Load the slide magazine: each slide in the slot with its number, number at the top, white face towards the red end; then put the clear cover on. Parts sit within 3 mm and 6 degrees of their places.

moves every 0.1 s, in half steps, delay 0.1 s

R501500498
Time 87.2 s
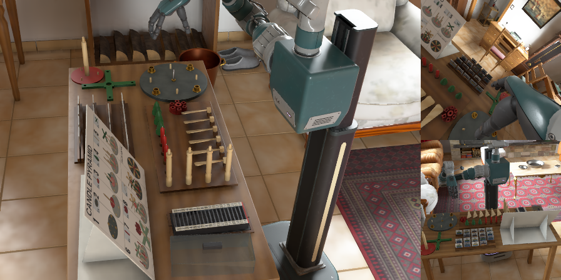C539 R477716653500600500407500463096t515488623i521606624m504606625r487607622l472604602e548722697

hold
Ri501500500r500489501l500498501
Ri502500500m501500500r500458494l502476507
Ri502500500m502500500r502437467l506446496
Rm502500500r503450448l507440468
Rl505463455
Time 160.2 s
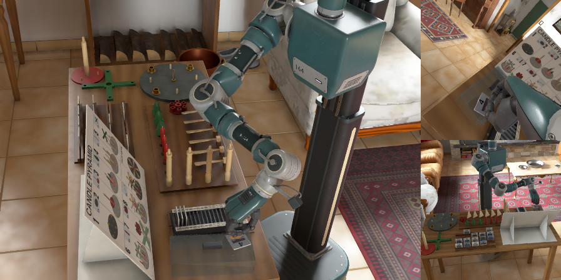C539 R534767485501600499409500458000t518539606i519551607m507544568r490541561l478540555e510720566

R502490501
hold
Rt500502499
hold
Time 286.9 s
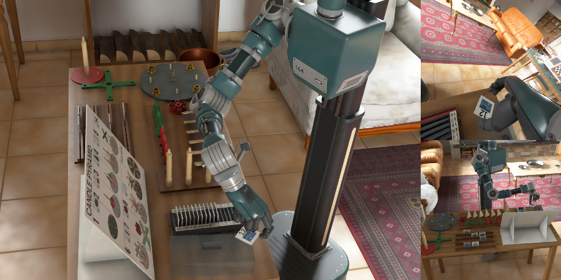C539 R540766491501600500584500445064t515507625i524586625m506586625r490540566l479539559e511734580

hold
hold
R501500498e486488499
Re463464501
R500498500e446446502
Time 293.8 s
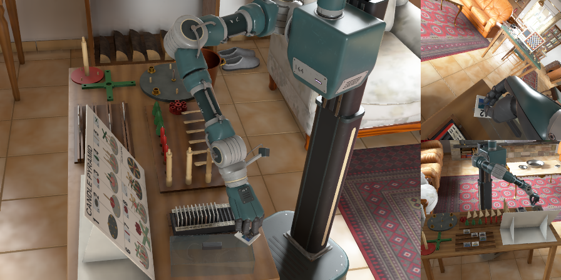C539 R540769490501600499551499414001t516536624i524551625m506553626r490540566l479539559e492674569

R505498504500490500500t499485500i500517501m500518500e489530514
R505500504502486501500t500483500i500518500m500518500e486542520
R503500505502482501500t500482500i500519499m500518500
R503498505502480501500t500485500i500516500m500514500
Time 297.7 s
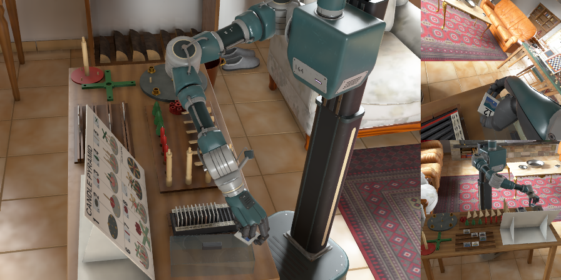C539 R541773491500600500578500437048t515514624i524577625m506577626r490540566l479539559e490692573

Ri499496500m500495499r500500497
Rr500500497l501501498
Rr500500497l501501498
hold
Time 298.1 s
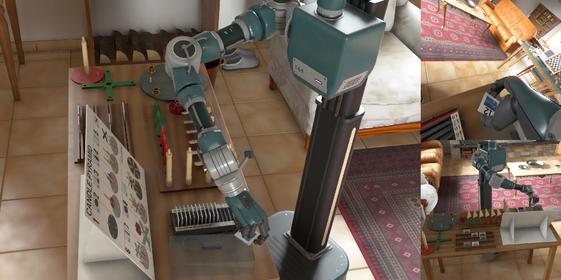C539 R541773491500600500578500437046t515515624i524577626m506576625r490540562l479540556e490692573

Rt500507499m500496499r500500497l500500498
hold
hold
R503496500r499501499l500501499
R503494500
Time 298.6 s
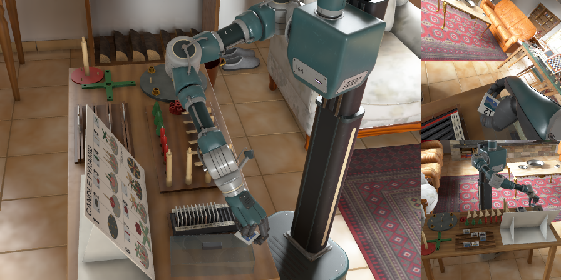C539 R541773491500600500578500437046t515515624i523577626m506576625r490540558l479540553e490692573

R503490500
R502488501500502500500r500502499
R503488500499512502500
R503492500497524500500
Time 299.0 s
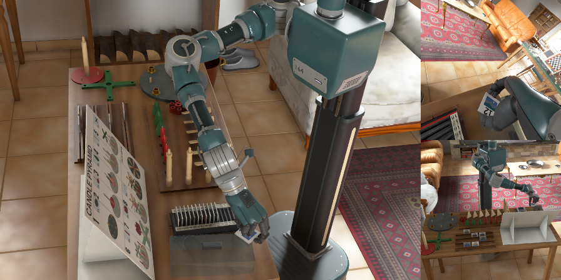C539 R541771491500600500577500437046t515515624i523577626m506576625r490541558l478541552e490691574

R503496497497534500500e497468497
R501498498497542500500e496474502
R506498499496546499500e496494505
R507500501496548499500e490536525
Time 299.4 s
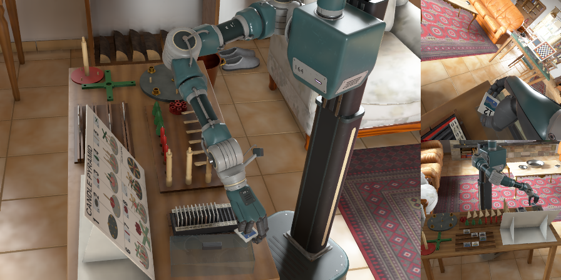C539 R540770491500600499561499421046t515515624i523577626m506576625r490543557l478541552e489684573

R506502499496548499500
R501502498494554501500
R501502496493560502500
R501502496493566502500t499507499i500497499
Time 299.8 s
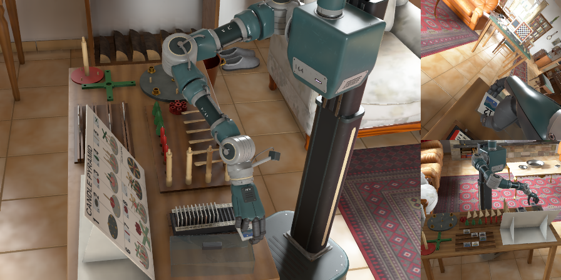C539 R541770490499600496530496405046t515515624i523577626m506576625r490543557l479541552e488694579

R503500497494566501500
R504500495494564501500
R504500495493564502500
R503500497493564502500e537544474
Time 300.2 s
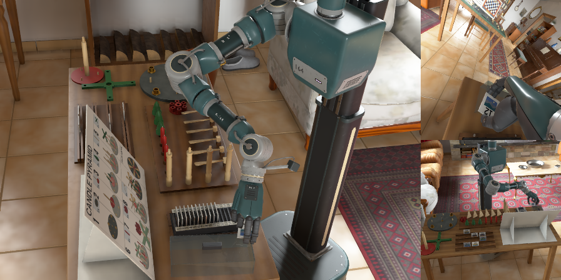C539 R541770489497600493484492402046t514515624i524577625m506576625r490543557l479541552e492709580

R503500497494562501500
R503502497496552502500
R503502500497542503500
R503500500499526502500
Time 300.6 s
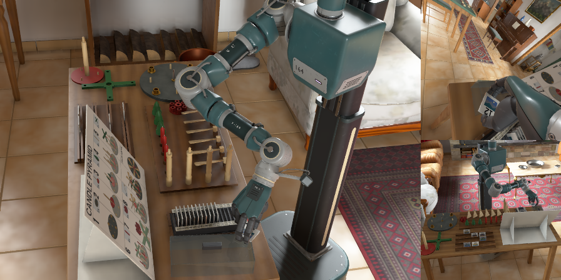C539 R540770488494599490444488418046t514515624i524577625m506576625r490543557l479541552e500718575

R503500500500514500500
hold
Rt501508500i500497500
hold
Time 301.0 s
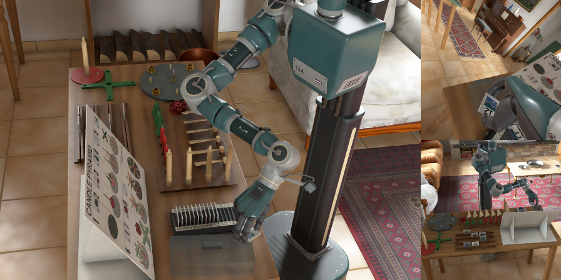C539 R540770488492599491434488426046t514515624i524577625m506576625r490543557l479541552e503720573

hold
R502504501
R502508501
R502510501e500498500
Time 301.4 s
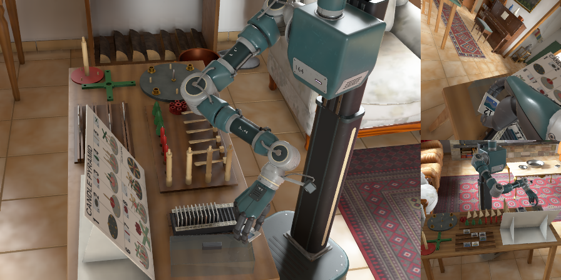C539 R540770488492599491434488426046t515515625i524577625m506576625r490543557l479541552e503720573

R500508500
hold
R502504501
hold
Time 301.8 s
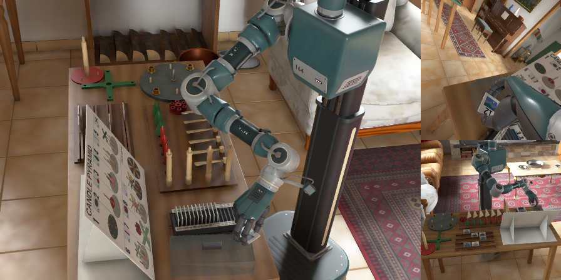C539 R540772488492599491434488426046t515515625i524577625m506576625r490543557l479541552e503720573

hold
hold
R503502500
R503500500
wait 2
Rt501504500i500498500m500498500
R502500501t500499500i500499500m500499500
Ri500501500m500501500
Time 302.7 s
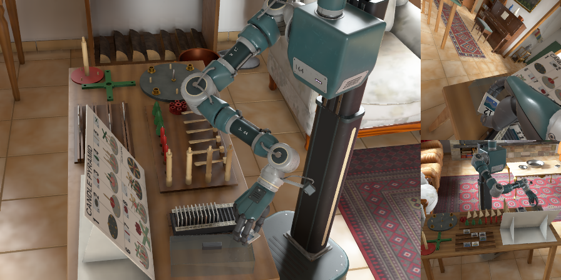C539 R540772488492599491434488426047t515515625i524577625m506576625r490543557l479541552e503720573

Rt500499500i500502500m500502500
Rt500499500i500503500m500503500
Rt500497500i500503500m500503500
Rt500496500i500505500m500507500r500500502l500499502
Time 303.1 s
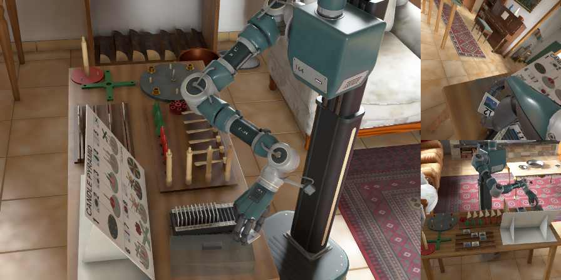C539 R540772488492599491434488426050t515513625i524579625m506578625r490543557l479541552e503720573

Rm500507500l500498503
Ri500503500m500504500r500497504l500499502
Rr500499503l501498503
Rm500499500l501498503
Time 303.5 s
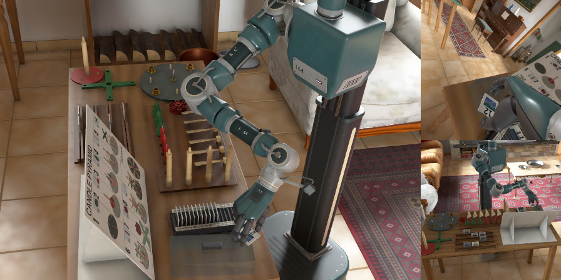C539 R540772488492599491434488426060t515509625i524583625m507585625r490542560l478540555e503720573

R503498500r500500502l501499503
Rr500500502
Rr500500502
R502496501r500500502l500501501
R502492501
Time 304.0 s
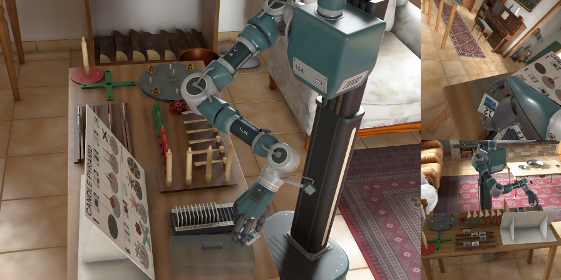C539 R540772488492599491434488426060t515509625i524584625m507584625r490541564l479538558e503720573

R502484501r500500502l500501501
R503476500r500499501l500500501
R503472500
R503474500
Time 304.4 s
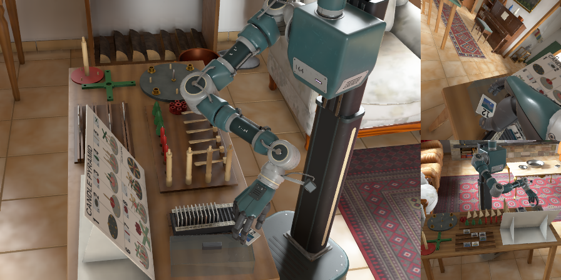C539 R540769489492599491434488426060t515509625i524584625m507584625r490541566l479539559e503719573

R502480501
R500488500
hold
R503498500
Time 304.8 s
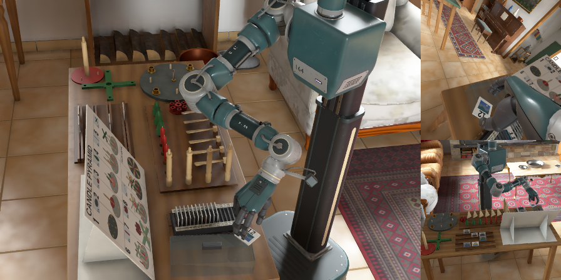C539 R540765489492599491434488426060t515509625i524584625m507584625r490540566l479539560e502717572

hold
hold
hold
R503494503500492500500t500505500i500494500m500495500
R506488505500480500500t500510500i500489500m500489500e478480511
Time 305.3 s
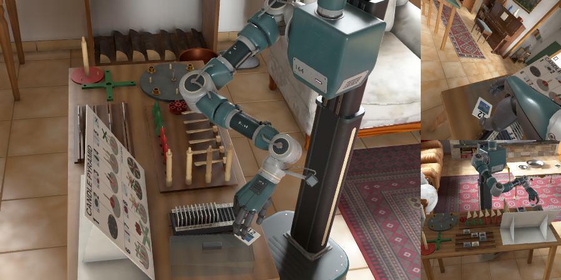C539 R540764488492599491434488426060t515509625i524584625m507584625r490540566l479539560e502717572

R506486508500466500500t500511500i500488500m500488500
R507490511500454500500t500511500i500488500m500488500
R507490511500444500500t500510500i500495500m500495500
R508492509500438500500t500503500i500496500m500495500e456460541
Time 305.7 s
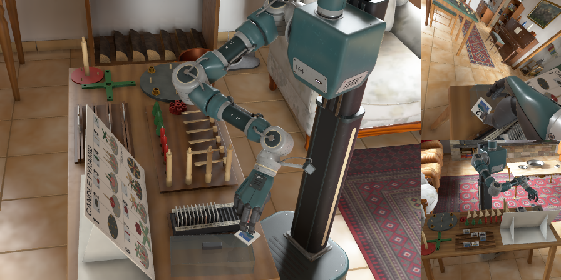C539 R542762490494599489457488411032t515522625i524569625m507570625r490540566l479539560e496713576

R508492509501434498500m500499500
R508494509501432498500t500504498i499496499m500496499r500500499l500500499
R506494508501432498500t500503500i500499500m500499500r500500501l501500500
R506496508503432500500t500504500i500499500m500499500r500501500e475426505
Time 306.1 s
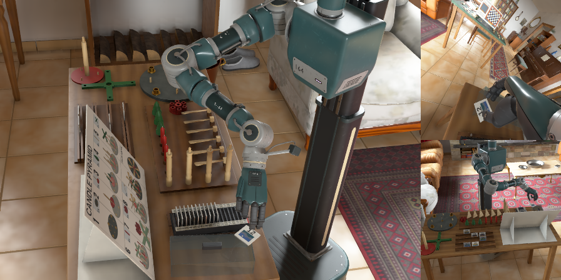C539 R543761492500599488503488401024t515527624i524565625m507566625r490540565l478539559e488704584

R508496506506434499500t500506499i500498500m500498500r500500498l500501498e484408484
R509494505509438502500t500499500i500501500m500501500r499500500l500501500
R507494501509442505500t500498500m500501500r500500501l500500501
R506496502511444506500e513450469
